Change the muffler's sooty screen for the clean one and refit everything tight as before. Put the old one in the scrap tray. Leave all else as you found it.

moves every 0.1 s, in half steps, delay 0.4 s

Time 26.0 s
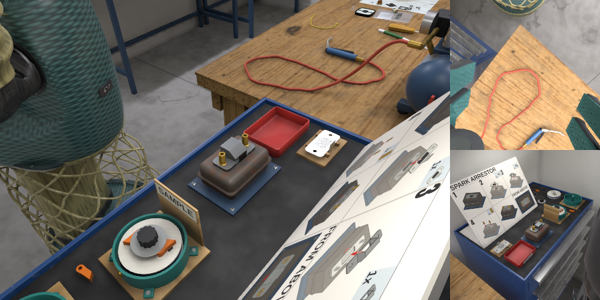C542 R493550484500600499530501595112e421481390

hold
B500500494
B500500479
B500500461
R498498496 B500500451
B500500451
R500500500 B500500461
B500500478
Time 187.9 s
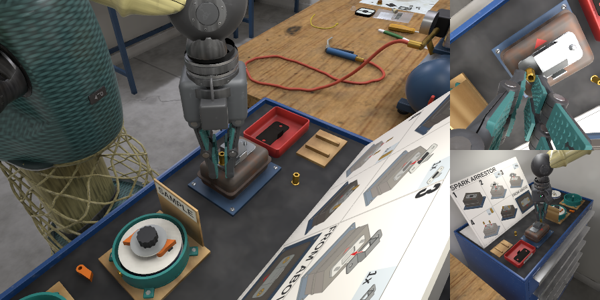C542 R491589346500600501600500509009e378490341

R485500514499608502500e520456601
R493498510499568502500e517472570
hold
R500500500502504501500
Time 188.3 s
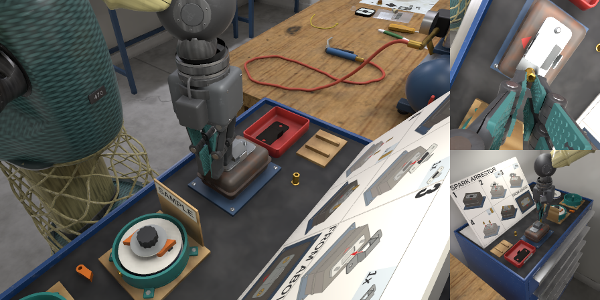C542 R488589347501600500585499447009e378482354

hold
R501500498500492500510
R506500492500452500505
R511500488500412500500e483534418
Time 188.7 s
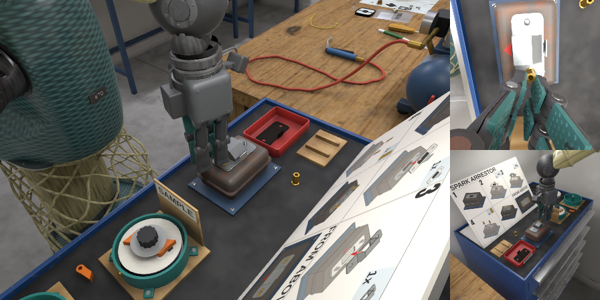C542 R486589349500600500548499412009e380476367

R515500486498392499500e483546401
R518500491498386499500e489552403
R521500495500386500500e496556410
R520502499500402500486e500550430
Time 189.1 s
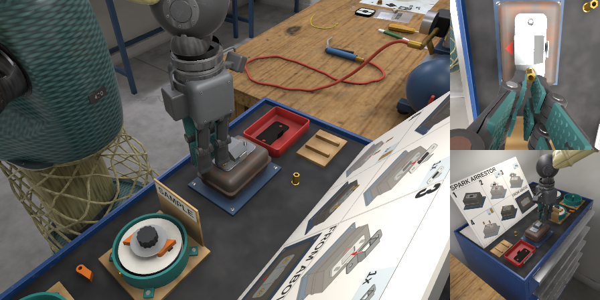C542 R486589348500600500560500420009e380478364

R504500501501482498500e499510487
R488500504500566500500e498468545
R481500506500606500500e500448578
R480500511500614500500e506446594
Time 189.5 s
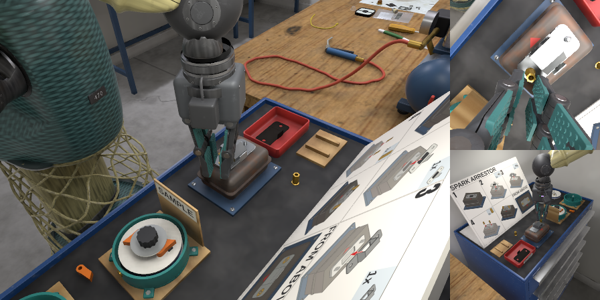C542 R490589346500600500600500491014e378488343

R483498515499616502500e513448601
R487498515501608503500e520456598
R495498511502566501500
R501498503500516500510
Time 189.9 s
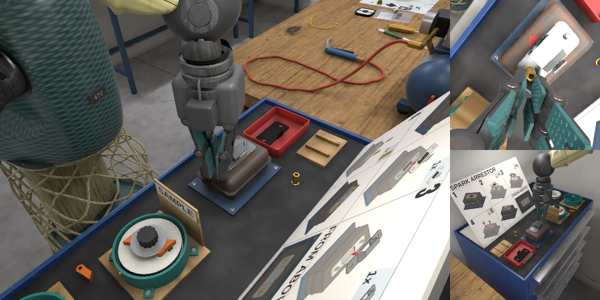C542 R488590346501600500590499456009e378482353

R506498495500458500505
R512500489500412500500e485536417
R515502486500390500500e485550398
R518502488500388500500e489554403
